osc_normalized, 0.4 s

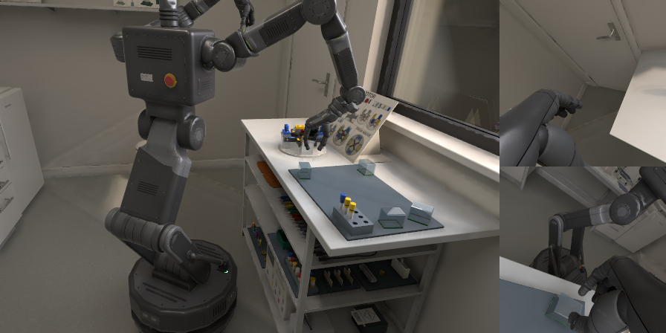R 75 -538 967, 0 2 -100, -36 93 1, 14, tips 15 27 124, 16 68 125, 6 44 74, -10 40 66, -21 39 60. L 499 -69 1339, 0 0 -100, -100 0 0, 96, tips 15 12 123, 21 -106 124, 4 -106 125, -13 -107 122, -28 -104 102. Base. Camera -1015 -754 1367, 84 36 -41, 41 -91 4

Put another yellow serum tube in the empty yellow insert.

[-0.604, -0.414, -0.009, -0.009, -0.010, 0.082, 0.71, 0.000, 0.000, 0.000, 0.000, 0.000, 0.000, 0.000, 0.000, 0.000, 0.000, 0.000, 0.000, 0.000, 0.000, 0.000, 0.000, 0.000, 0.000, 0.000, 0.000, 0.000, -1.00, 0.000, 0.000, 0.000, 0.000, 0.000, 0.000, 0.000, 0.000, 0.000, 0.000, 0.000, 0.000, 0.000, 0.000, 0.000, 0.000, 0.000, 0.000]
